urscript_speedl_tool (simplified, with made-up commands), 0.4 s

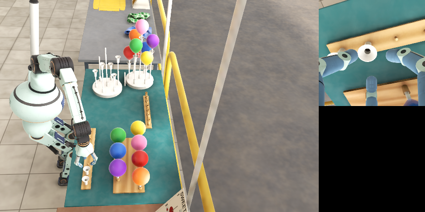R -287 1333 1058, 0 100 0, 63 0 77, 48, tips 0 -32 146, 28 16 146, -28 16 146. Base. Camera 1435, 5 65 76, 100 -8 0

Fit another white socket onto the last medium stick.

speedl(in_tool([-0.014, -0.015, 0.009, 0.00, 0.00, 0.00]), a=5)
rq_move(168)
set_thumb([0.000, 0.000, 0.000])
set_index([0.000, 0.000, 0.000])
set_middle([0.000, 0.000, 0.000])
set_base([0.000, 0.000, 0.000])
